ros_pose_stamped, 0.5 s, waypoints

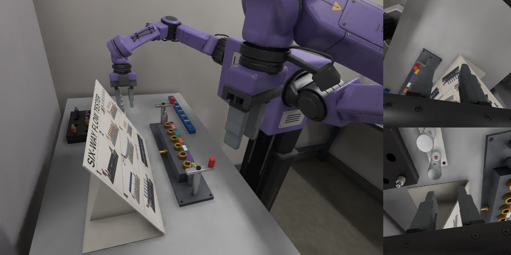R 509 -220 137, 2 24 -97, -100 8 1, 36. L 399 330 330, 0 0 -100, 95 31 0, 41. Base. Camera 631 573 534, -40 -75 -53, -90 42 10
right_pose: {position: {x: 0.5088, y: -0.2203, z: 0.1369}, orientation: {x: -0.671, y: 0.731, z: 0.085, w: 0.088}}
right_gripper: {position: 0.0357}
left_pose: {position: {x: 0.3991, y: 0.3304, z: 0.3302}, orientation: {x: 0.587, y: 0.810, z: 0.000, w: 0.003}}
left_gripper: {position: 0.0405}
base: {forward: 0.0000, left: 0.0000, turn_left: 0.000}

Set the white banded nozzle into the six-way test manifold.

right_pose: {position: {x: 0.6090, y: -0.2248, z: 0.0984}, orientation: {x: -0.670, y: 0.727, z: 0.103, w: 0.113}}
left_pose: {position: {x: 0.3994, y: 0.3308, z: 0.3300}, orientation: {x: 0.587, y: 0.810, z: -0.001, w: 0.002}}
